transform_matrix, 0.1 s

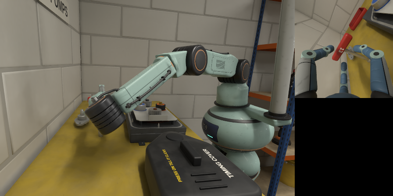R 610 105 1003, 13 -98 -13, -1 13 -99, 57, tips 0 -37 147, 32 18 147, -31 18 146. Base. Camera 555 743 1161, -19 -96 -21, -98 18 5
matrix: -0.992 -0.007 0.127 0.610 -0.127 0.132 -0.983 0.105 -0.010 -0.991 -0.132 1.003; gripper: 0.057; thumb: 0.000 -0.037 0.147; index: 0.032 0.018 0.147; middle: -0.031 0.018 0.146
base: 0.000 0.000 0.000

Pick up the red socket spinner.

matrix: -0.992 -0.049 0.115 0.610 -0.125 0.374 -0.919 0.104 0.002 -0.926 -0.377 1.013; thumb: 0.000 -0.038 0.146; index: 0.032 0.018 0.146; middle: -0.032 0.019 0.146
